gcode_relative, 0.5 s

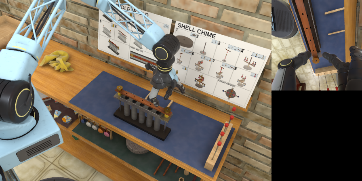R 650 -100 228, 1 -1 -100, 99 12 1, 36, tips 0 -30 175, 30 110 169, 0 29 178, -30 110 168. Camera 79 -702 1078, 42 58 -70, 82 -57 1

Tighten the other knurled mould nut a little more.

G91 G1 X-36.5 Y81.7 Z5.0 A-0.4 B0.1 C20.7 S39.3
M100 (thumb) 0.0 -1.0 -0.2
M100 (index) 0.0 7.8 -6.3
M100 (ring) 0.0 6.4 -4.8
